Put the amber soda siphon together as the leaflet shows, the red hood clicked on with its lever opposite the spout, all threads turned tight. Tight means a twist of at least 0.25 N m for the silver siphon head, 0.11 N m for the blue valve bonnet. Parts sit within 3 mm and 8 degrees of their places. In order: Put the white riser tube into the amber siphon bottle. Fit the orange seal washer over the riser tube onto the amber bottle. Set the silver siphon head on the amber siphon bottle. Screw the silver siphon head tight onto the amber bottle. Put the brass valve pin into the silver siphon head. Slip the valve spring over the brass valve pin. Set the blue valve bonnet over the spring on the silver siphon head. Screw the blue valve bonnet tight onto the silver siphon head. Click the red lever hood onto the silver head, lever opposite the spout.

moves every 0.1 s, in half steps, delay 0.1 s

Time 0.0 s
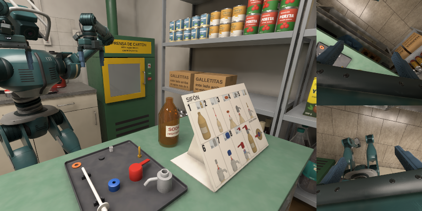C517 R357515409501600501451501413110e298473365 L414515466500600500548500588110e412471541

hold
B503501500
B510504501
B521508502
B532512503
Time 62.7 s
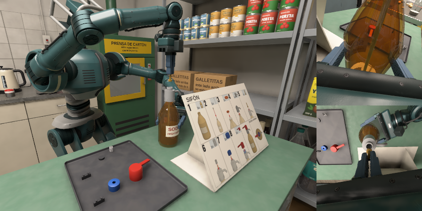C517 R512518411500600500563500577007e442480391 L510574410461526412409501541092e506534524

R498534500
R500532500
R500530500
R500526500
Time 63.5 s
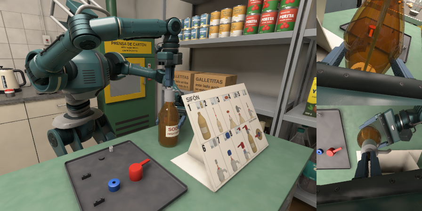C517 R512530411500600500563500577007e442484386 L510574410461526412409501541092e506534524

hold
hold
hold
hold
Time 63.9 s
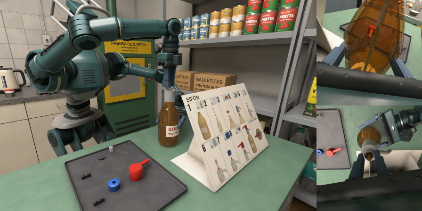C517 R512530411500600500563500577024e442484386 L510574410461526412409501541092e506534524

hold
R500476500
R498454498
R483450495500502500500
R467462490500502500503
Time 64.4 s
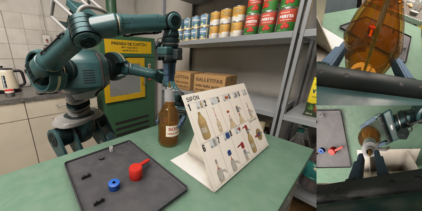C517 R510522411500600500564499577024e441481387 L510574410461526412409501541092e506534524

R445488481500504500500e456472454
R428518476
R421540473500504500500
R419552472500506500500
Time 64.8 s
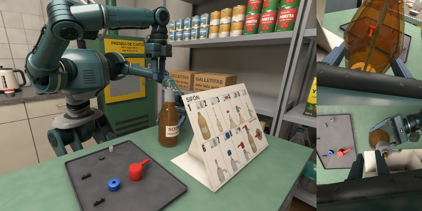C517 R496525406501600500566499575027e429477373 L510574410461526412409501541092e507534524

R419558474500506502500
R423560475500506502500
R423564475500506502500
R425566474498506502500
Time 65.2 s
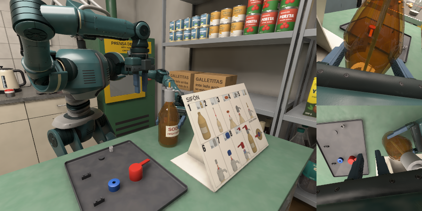C517 R479538401501600500569499572027e417481360 L510574410461526412409501541092e507534524

R428568476500506502500
R430572478500506500500
R432574477500506500500
R436576478500506502500e457528470
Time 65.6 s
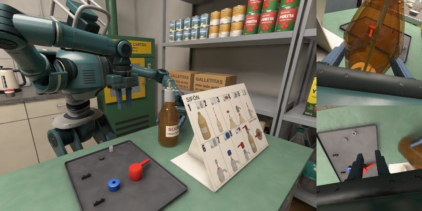C517 R463554396501600500573499569027e406487351 L510574410461526412409501541092e507534524

R443578481500506502500
R450582484500504500500
R461586488500504500500
R474580493500504500500
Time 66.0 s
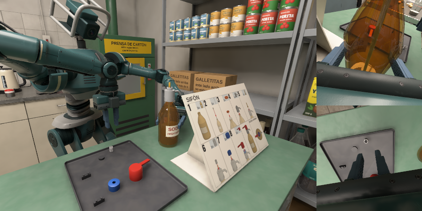C517 R453572392500600501575500566027e399495346 L510574410461526412409501541092e506534524

R487564498
R496544499e513512502
R500524500e511500504
Re504502501
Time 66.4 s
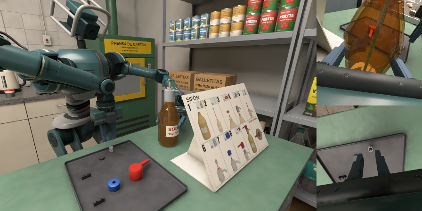C517 R451583392500600500576500565027e401499345 L510574410461526412409501541092e507534524

hold
hold
R504520499
R506540501
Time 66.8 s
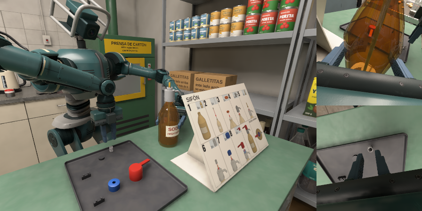C517 R451584392500600500576500565027e402500345 L510574410461526412409501541092e506534524

R504544501
R502532502
R500518500e504516499
Re497512496
